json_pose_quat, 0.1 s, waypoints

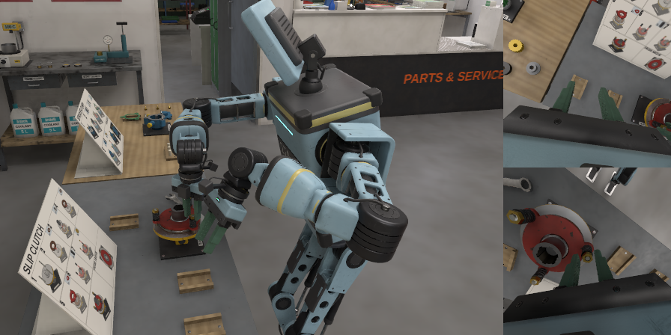R 424 61 143, 0 0 -100, -71 70 0, 27. L 427 360 254, 51 11 -86, 20 -98 0, 45. Base. Camera 536 1187 855, -23 -87 -44, -97 24 2
{"right": {"position": [0.424, 0.061, 0.143], "rotation": [0.000, -0.385, 0.923, -0.001], "gripper": 0.027}, "left": {"position": [0.427, 0.360, 0.254], "rotation": [0.028, -0.958, -0.099, -0.267], "gripper": 0.045}, "base": [0.000, 0.000, 0.000]}

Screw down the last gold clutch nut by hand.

{"right": {"position": [0.424, 0.062, 0.143], "rotation": [0.000, -0.382, 0.924, -0.001], "gripper": 0.013}, "left": {"position": [0.428, 0.360, 0.253], "rotation": [0.028, -0.958, -0.096, -0.268]}, "base": [0.001, 0.000, 0.000]}
